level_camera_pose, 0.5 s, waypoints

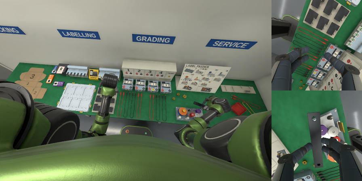R 601 862 252, 0 100 0, -40 0 -92, 21, tips 0 -19 145, 12 19 146, -12 19 146. L -161 700 347, 0 100 0, -28 0 96, 38, tips 0 28 145, 12 -27 147, -12 -27 147. Base. Camera 1010, 0 91 42, 100 0 0
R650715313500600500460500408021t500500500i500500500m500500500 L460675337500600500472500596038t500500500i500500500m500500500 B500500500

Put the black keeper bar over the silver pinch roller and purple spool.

R646726301500600500454500411006t500511496i500490496m500490496
